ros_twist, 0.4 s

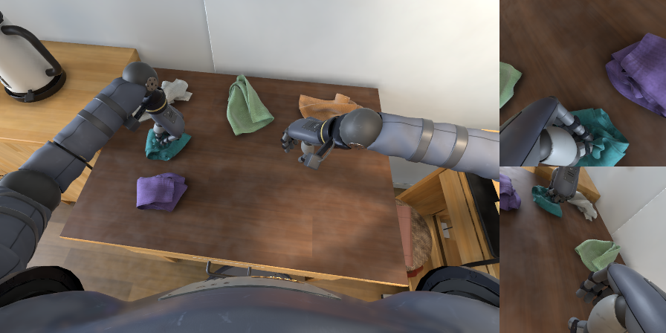R 449 -121 902, 0 0 -100, 75 67 0, 30, tips 15 25 125, 21 69 126, 4 69 126, -12 70 122, -27 72 109. L 528 262 847, 7 53 -84, 11 84 54, 0, tips 14 -38 125, 21 -50 126, 3 -51 126, -13 -47 122, -28 -49 109. Base. Head 0 62. Camera 114 0 1456, 47 0 -88, 0 -100 0

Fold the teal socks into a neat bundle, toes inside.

right_twist: {linear: {x: 0.000, y: 0.000, z: 0.000}, angular: {x: 0.00, y: 0.00, z: 0.00}}
right_gripper: {position: 0.030}
right_thumb: {thumb_x: 0.000, thumb_y: 0.000, thumb_z: 0.000}
right_index: {index_x: 0.000, index_y: 0.000, index_z: 0.000}
right_middle: {middle_x: 0.000, middle_y: 0.000, middle_z: 0.000}
right_ring: {ring_x: 0.000, ring_y: 0.000, ring_z: 0.000}
right_little: {little_x: 0.000, little_y: 0.000, little_z: 0.000}
left_twist: {linear: {x: 0.003, y: -0.014, z: 0.014}, angular: {x: 0.00, y: 0.00, z: 0.00}}
left_gripper: {position: 0.000}
left_thumb: {thumb_x: 0.000, thumb_y: 0.000, thumb_z: 0.000}
left_index: {index_x: 0.000, index_y: 0.000, index_z: 0.000}
left_middle: {middle_x: 0.000, middle_y: 0.000, middle_z: 0.000}
left_ring: {ring_x: 0.000, ring_y: 0.000, ring_z: 0.000}
left_little: {little_x: 0.000, little_y: 0.000, little_z: 0.000}
cmd_vel: {linear: {x: 0.000, y: 0.000}, angular: {z: 0.000}}
head: {pan: 0.00, tilt: 0.00}
